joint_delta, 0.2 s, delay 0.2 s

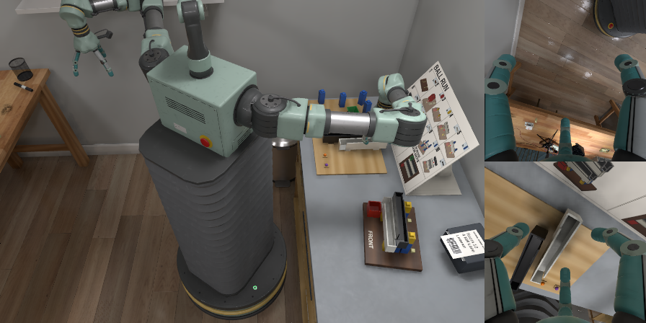R joints 85 66 -102 97 -120 87 -27, 460 -420 84, 0 0 -100, -83 -56 0, 92, tips 0 -64 147, 43 25 147, -42 24 147. L joints 100 41 72 115 -61 -120 -28, 49 607 280, 0 0 -100, 0 -100 0, 142, tips 0 82 147, 71 -41 147, -71 -41 147. Torso joints 421. Base. Camera -608 -653 1170, 49 42 -77, 58 -81 -7

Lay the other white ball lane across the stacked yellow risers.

R502498498497501505494474t500518500i490494500m510494500
